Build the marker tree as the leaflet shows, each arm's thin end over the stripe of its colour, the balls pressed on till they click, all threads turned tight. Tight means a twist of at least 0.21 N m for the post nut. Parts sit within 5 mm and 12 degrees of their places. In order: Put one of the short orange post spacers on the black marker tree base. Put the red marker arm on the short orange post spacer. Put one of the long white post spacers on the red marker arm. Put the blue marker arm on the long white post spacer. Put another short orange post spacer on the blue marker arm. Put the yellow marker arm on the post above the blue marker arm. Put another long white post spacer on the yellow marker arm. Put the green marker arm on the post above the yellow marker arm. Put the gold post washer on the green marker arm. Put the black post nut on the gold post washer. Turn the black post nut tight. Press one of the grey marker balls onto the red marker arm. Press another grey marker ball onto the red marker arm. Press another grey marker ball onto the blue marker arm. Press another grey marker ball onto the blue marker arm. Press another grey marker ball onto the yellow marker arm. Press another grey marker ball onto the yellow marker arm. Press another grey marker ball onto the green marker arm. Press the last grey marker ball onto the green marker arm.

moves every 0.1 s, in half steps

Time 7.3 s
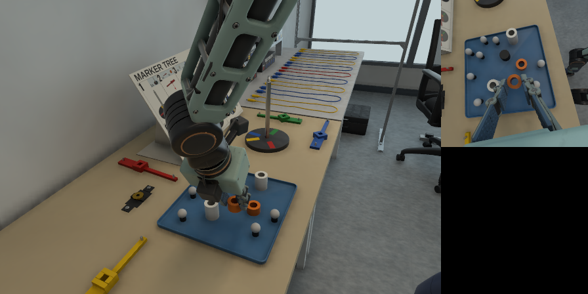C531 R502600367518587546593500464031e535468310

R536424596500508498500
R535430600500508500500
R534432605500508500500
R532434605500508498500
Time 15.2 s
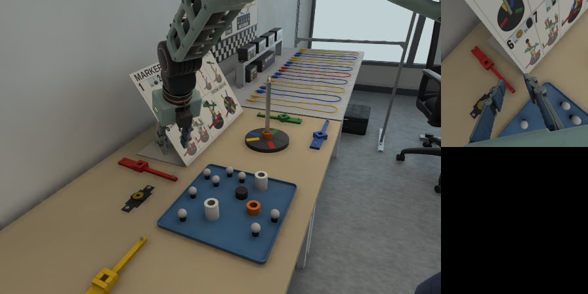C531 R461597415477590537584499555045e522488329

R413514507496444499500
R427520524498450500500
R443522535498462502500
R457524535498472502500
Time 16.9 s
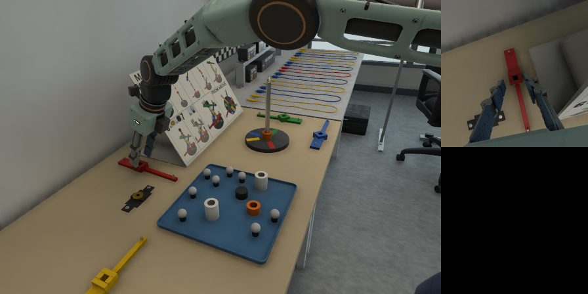C531 R437610424463591520550501587045e522510356

R488536512500502500500
R490528508
R493516503
R496506501
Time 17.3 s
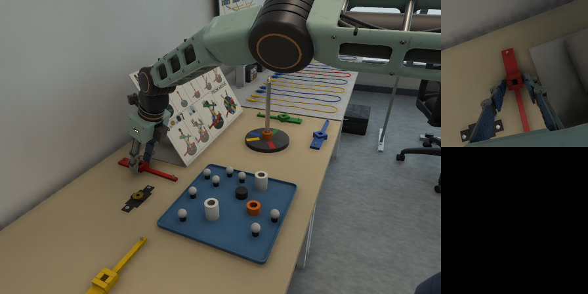C531 R435615426464591521551501586045e522519358

R498504502
R500502502
hold
hold
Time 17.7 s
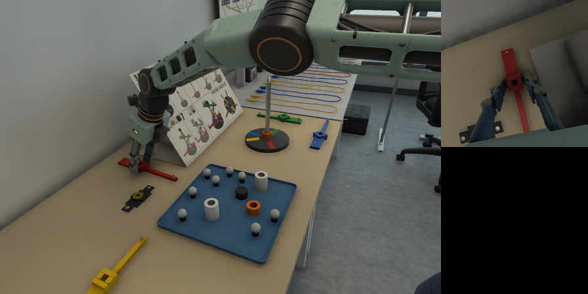C531 R435616426464591521551501586045e522519358

R500500500500500500476
hold
hold
hold
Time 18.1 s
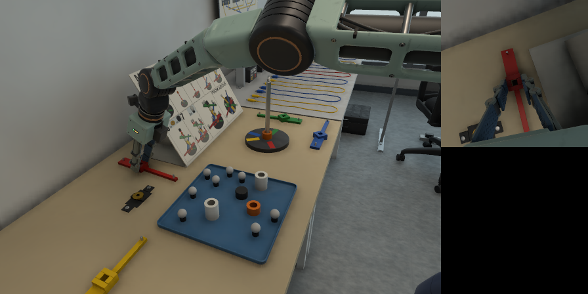C531 R435616426464591521551501586032e522519358

hold
hold
hold
hold
R500490500
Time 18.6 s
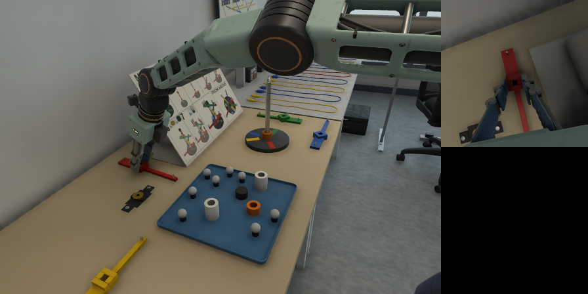C531 R435616426464591521551501586032e522519358

R500480500
R503468496
R508462491
R513460486498502500500e498452475
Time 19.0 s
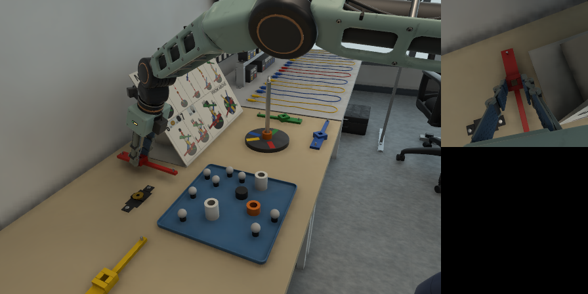C531 R436609425463591521551501586032e522513357

R518460481498502500500e499446471
R525456476500504500500e502432468
R534446469498504500500e511418461
R549434462498506500500e518404456
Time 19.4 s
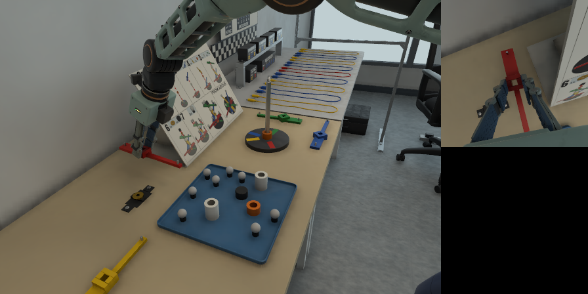C531 R442598419463590521553502585032e523498349

R560428460498508500500e527398452
R572420460498512500500e537394450
R583418468498516500500e547400451
R592418484498518500500e553410454
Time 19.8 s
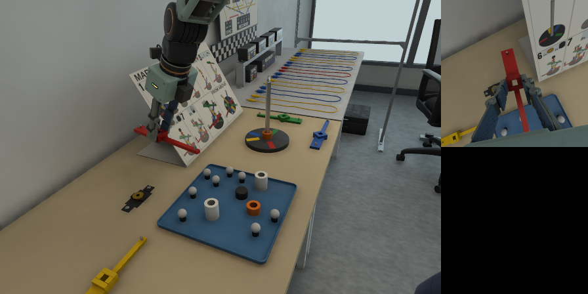C531 R459581411464590524561504579032e531474339

R596424498496520497500e551426462
R598432519496524497500e546440471
R601438536498528498500
R605444551500530498500
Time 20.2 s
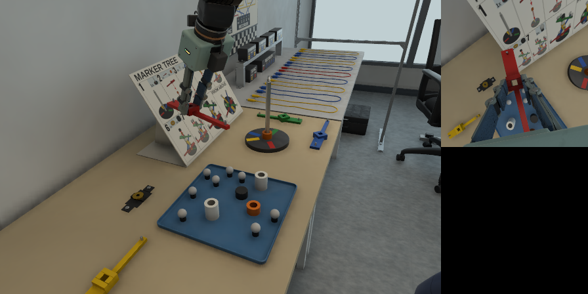C531 R480566416469590529574504567032e543459332

R601452562500532498500
R599458570501532496500
R596462576501532496500
R596464580500532498500e504502515
